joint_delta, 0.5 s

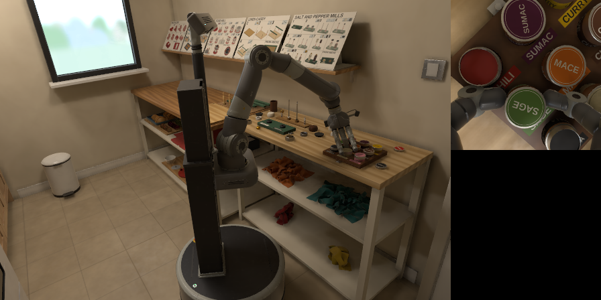R joints -39 21 -28 107 -21 47 113, 627 76 28, 30 -20 -93, -30 -95 11, 41, tips 0 -35 157, 30 126 155, 0 30 162, -30 126 155. Torso joints 565. Base. Camera 3 -1243 675, 2 91 -42, 100 -5 -8

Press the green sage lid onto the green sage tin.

R500501500499500501500515t500492506i500499501m500508502r500500500 B500500500
